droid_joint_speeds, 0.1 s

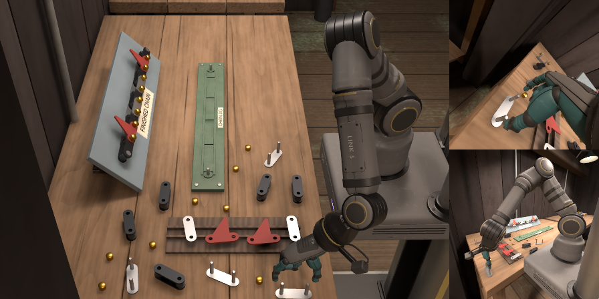R joints -19 31 54 124 -81 59 128, 286 318 60, 0 0 -100, 100 -3 0, 45, tips 13 0 105, 13 79 105, 5 37 62. Torso joints 580. Base. Camera 439 958 984, -1 -74 -67, -100 2 0

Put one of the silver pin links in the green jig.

[-0.19, 0.26, -0.21, 0.00, -0.29, 0.01, 0.27, 0.45, 0.000, 0.000, 0.000, 0.000, 0.000, 0.000, 0.000, 0.000, 0.000, 0.000, 0.000, 0.000, 0.00]
